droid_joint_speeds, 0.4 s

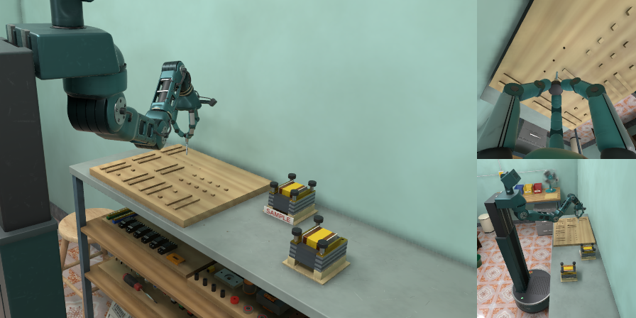R joints -40 58 74 -14 -93 -164, 554 357 150, 0 0 -100, -95 -30 0, 19, tips 0 -19 151, 15 8 152, -15 8 152. Torso joints 605. Base. Camera -315 -943 665, 61 71 -36, 77 -64 5

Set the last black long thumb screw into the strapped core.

[0.41, -0.23, 0.76, 0.00, -0.50, -0.14, 0.97, 0.000, 0.000, 0.000, 0.000, 0.000, 0.000, 0.000, 0.000, 0.000, 0.000, 0.000, 0.000, 0.000]
